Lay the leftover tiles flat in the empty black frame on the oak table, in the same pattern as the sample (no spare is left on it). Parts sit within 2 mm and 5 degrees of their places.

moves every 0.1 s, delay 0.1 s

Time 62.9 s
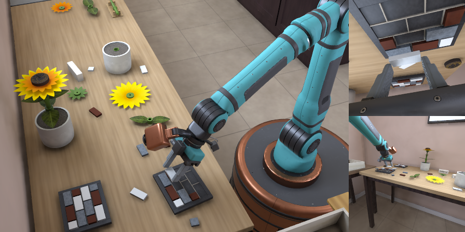C544 R495741431450582474546500411052

R508515496
hold
hold
hold
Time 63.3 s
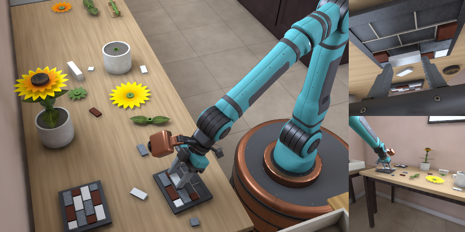C544 R497744430450583475545500411052

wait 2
R500504501501501497500
R500507501503501494500
R499509501503501494500
R499507500
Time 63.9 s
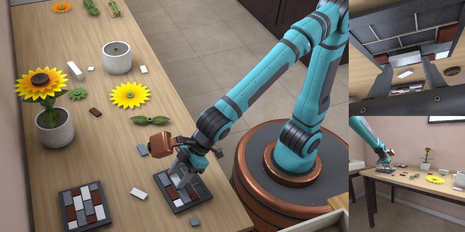C544 R496746430452584476544500410052

R500504500501500498500
R500501500
hold
R500500500
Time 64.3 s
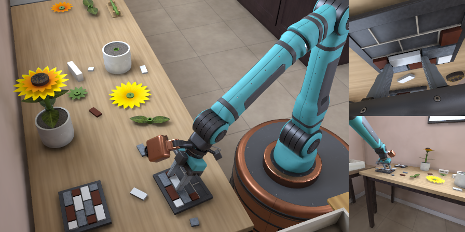C544 R496748430454586478544500410052

hold
hold
hold
R501499501500500500510
R501499501500500500508
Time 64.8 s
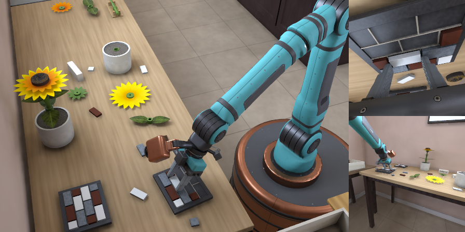C544 R496748430454586478544500410061

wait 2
R500499500
R500494500
R500487503500500500503
R498480515
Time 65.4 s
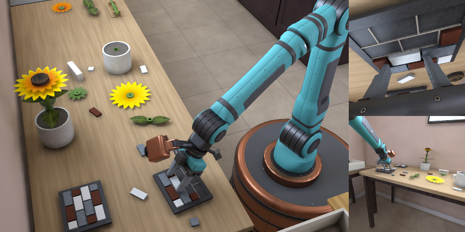C544 R496747430454586478544500410063

R496476530500501500500
R493477548
R491479562500502501500
R489483571499502501500
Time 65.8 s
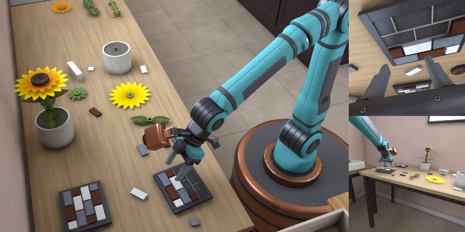C544 R494740441454586478543500410063

R488487576
R487491577500502501500
R487494578500503501500
R488496578
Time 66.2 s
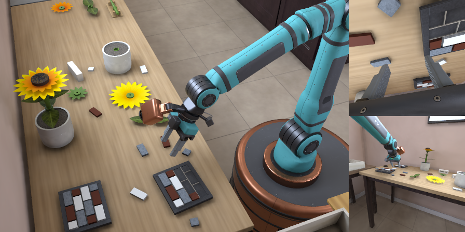C544 R490737463453586478542499409063

R488496578500503501500
R488497579
R488497578501503501500
R488498579
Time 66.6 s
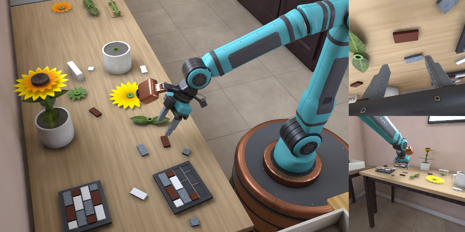C544 R485736487452585478540499408063

R488498578501503501500
R487499579
R487499579500503502500
R487500579
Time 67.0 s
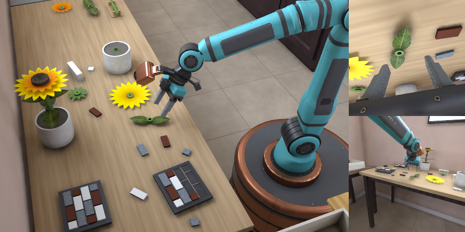C544 R481736510451585480537499407063

R488500578500503501500
R488500578
R487501578500503501500
R488501579
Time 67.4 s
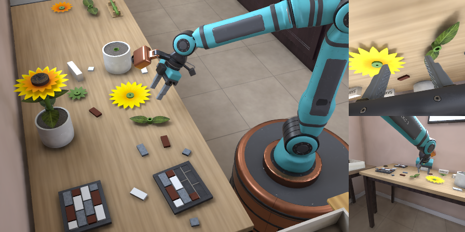C544 R477736533450584480535499406063

R488502579501502501500
R488502579501502501500
R488503578501503501500
R487505577
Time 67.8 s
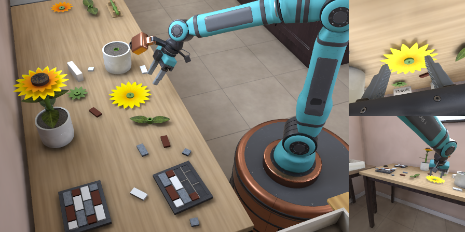C544 R472737560448583482533500406063

R488507576500503501500
R489509571
R490511565500502501500
R492510553
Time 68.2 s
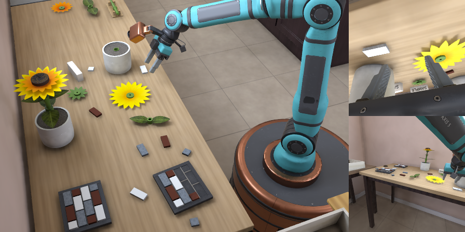C544 R469740579447583482531499405063

R494509541
R497505526
R499502514501501500500
hold
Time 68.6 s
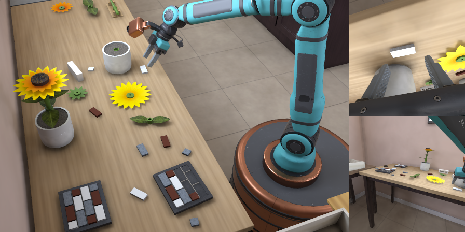C544 R467743589447583483530500405063

hold
hold
hold
R496506498
R491514497
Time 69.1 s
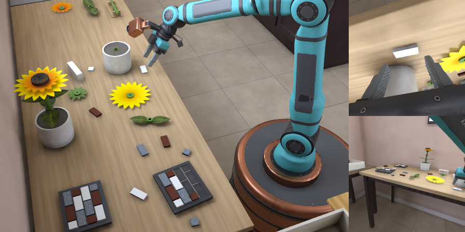C544 R466743589447583484530500405063

R487520496500501500500
R486522496
R489518496
R492513496
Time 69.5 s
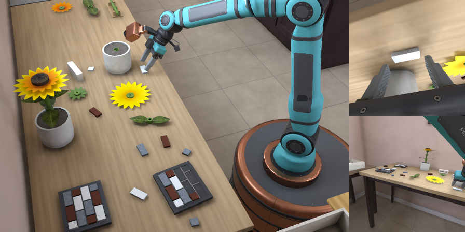C544 R462749588447583484529500404063

R496508498
hold
R500500500
R501499500500500501487
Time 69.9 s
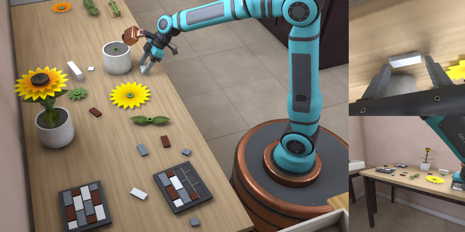C544 R461752588447583484529500404063

R501498500
hold
R501498500500500500500
R501497500
R501493500
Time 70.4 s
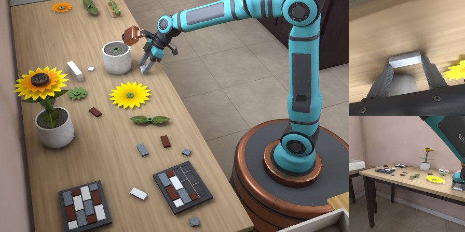C544 R461752588446583484529500404052

R501487498
R504480490
R507475478
R511471461500499500500
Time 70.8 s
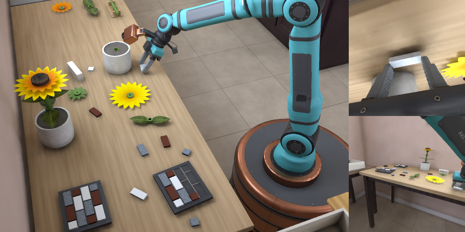C544 R461748587447583484529500404052

R514470447500498500500
R516473436
R518478431500497500500
R519484428
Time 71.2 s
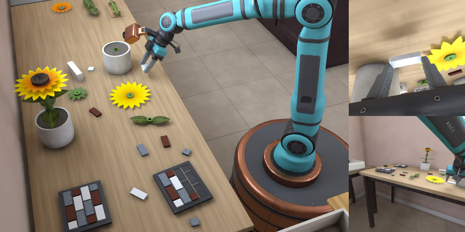C544 R465740571447583483530500405052

R520489427500497500500
R520492426
R520494426499497500500
R520495425
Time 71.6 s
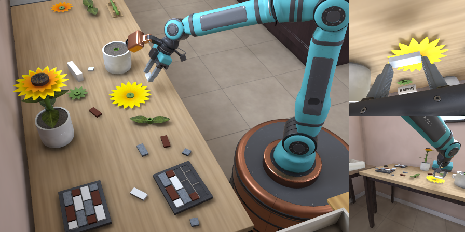C544 R471737550447583483533501405052

R520496425499497500500
R520496425
R520497425500497501500
R520497426500497500500
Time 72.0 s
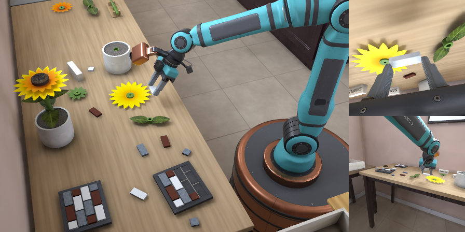C544 R476736527448583481535500406052

R520498425499497500500
R519498425499497500500
R519499425499497500500
R520499425
